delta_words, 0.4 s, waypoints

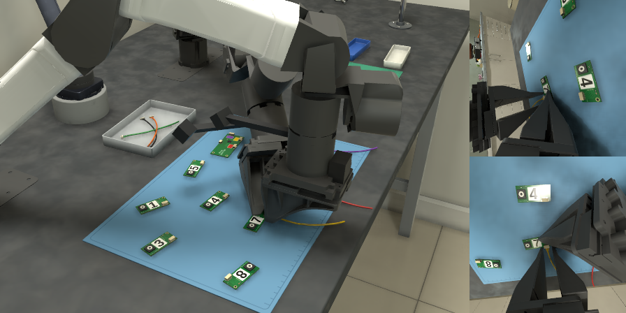R 48 455 577, -2 100 1, 44 0 90, 17. L 25 457 588, 17 61 -78, -21 79 57, 0. Camera 468, 0 54 84, 100 1 0

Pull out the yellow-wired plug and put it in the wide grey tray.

R right 1 near 1 tipaway 0 close 17 L right 0
